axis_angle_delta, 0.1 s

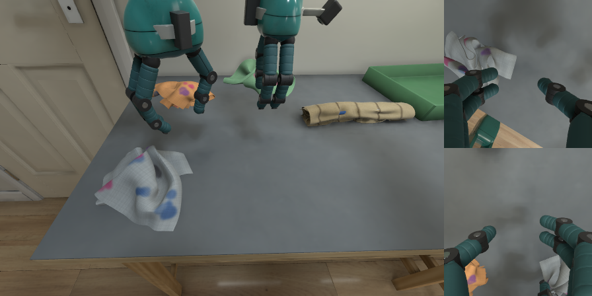R 500 -78 104, -1 0 -100, -100 -5 1, 56, tips 0 -37 146, 12 35 147, -12 36 147. L 431 64 102, 0 2 -100, 63 -78 -2, 50, tips 0 34 145, 12 -33 146, -12 -33 146. Base. Head 0 45. Camera 190 0 265, 71 0 -71, 0 -100 0

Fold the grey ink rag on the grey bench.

right gripper: 5.6; thumb: 0.0 0.0 0.0; index: 0.0 0.0 0.0; middle: 0.0 0.1 0.0
left position: -1.1 0.3 -0.1; rotation: 0.06 0.00 -1.00 8.5; thumb: 0.0 0.0 0.0; index: 0.0 0.0 0.0; middle: 0.0 0.0 0.0
base: 0.0 0.0 0.0
head: -0.2 -0.1
